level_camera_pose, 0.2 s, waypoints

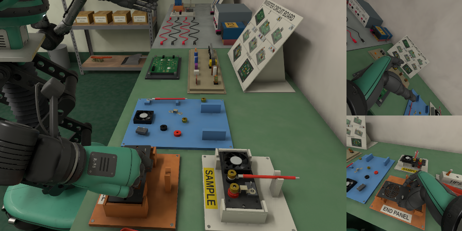R -92 344 330, 4 82 57, 100 0 -7, 27, tips 15 18 124, 16 75 126, 6 45 63, -10 43 56, -22 41 51. L -114 131 941, 64 21 -74, -73 -13 -67, 96, tips 15 12 123, 21 -106 124, 4 -106 125, -13 -107 122, -28 -104 102. Camera 399, -1 56 83, 100 3 0
R477586333504582557600500493027t500500500i500500500m500500500r500500500l500500500 L471533485564521426427487433096t500500500i500500500m500500500r500500500l500500500

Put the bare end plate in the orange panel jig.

R477586332504584555600501492012t502519496i501481496m500500501
